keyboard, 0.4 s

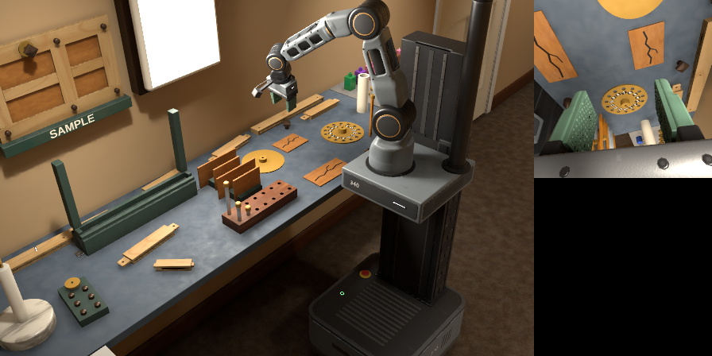R 16 901 1805, 6 98 21, -68 -11 72, 60. Base. Camera 1964, -3 56 83, 100 5 0

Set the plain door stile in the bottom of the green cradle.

> d3 f51 w79 i3 l2
